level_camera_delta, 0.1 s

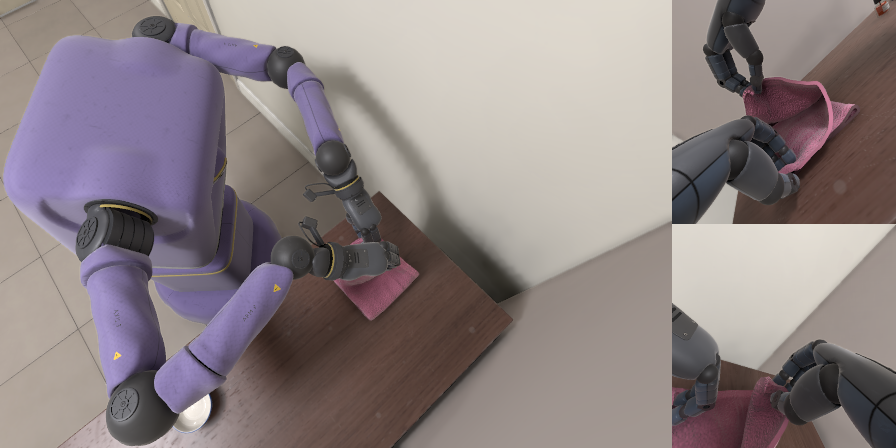R 64 663 202, 37 93 3, 93 -37 7, 1, tips 19 34 104, 26 51 106, 7 51 106. L 37 754 291, 13 97 -18, -58 22 78, 10, tips 16 -27 106, 26 -53 107, 7 -53 107. Camera 776, -3 92 40, 100 4 0

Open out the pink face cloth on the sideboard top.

R500500500500500500499t499508497i500493497m500498500 L501501498500500500490t500495500i500505500m500505500
